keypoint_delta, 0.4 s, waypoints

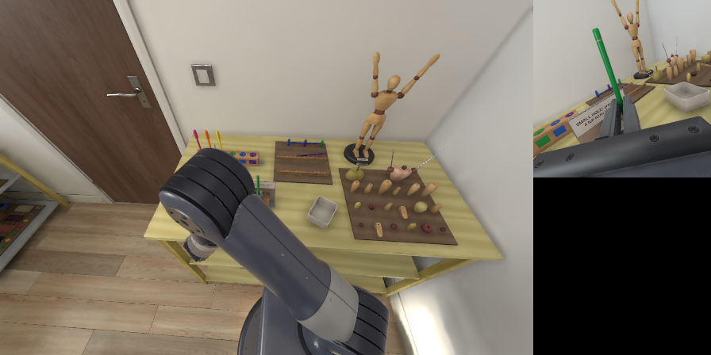R -25 534 371, 69 0 73, 73 0 -69, 7. Base. Head 4 50. Camera 662, 0 76 64, 100 0 0

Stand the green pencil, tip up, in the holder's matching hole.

R500493501505500494495500504 B500500500 E500499
